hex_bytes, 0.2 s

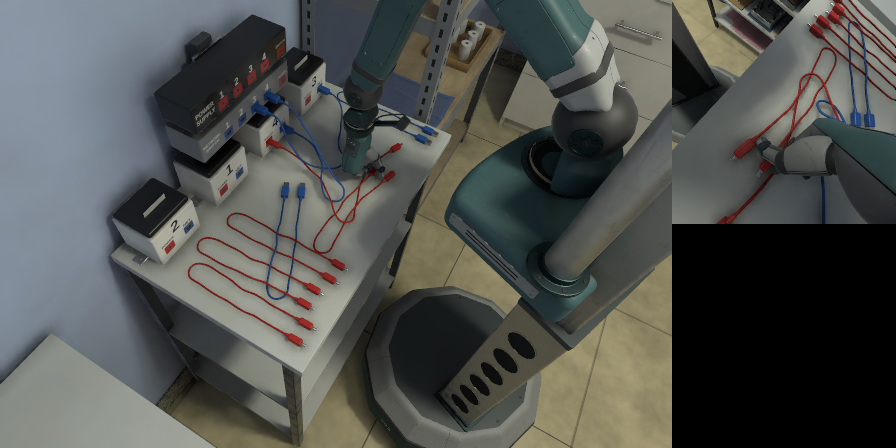R 115 831 737, 38 80 46, -50 60 -62, 0, tips 60 54 110, 20 45 120, 5 40 64. Base. Camera 841, 4 82 56, 100 -5 0

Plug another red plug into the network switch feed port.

80180C808800800800FFF8047E87FC800800800800800800800800800
